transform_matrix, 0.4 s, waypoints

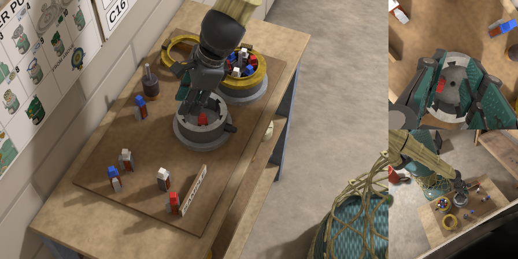R 659 -2 152, 33 10 -94, 32 -95 1, 30. Camera 489 718 1105, 13 -56 -82, -99 -15 -5
matrix: 0.887 0.320 0.332 0.659 0.305 -0.947 0.097 -0.002 0.346 0.015 -0.938 0.152; gripper: 0.030

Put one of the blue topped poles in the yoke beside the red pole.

matrix: 0.680 0.687 0.257 0.748 0.647 -0.727 0.231 -0.032 0.345 0.010 -0.938 0.140
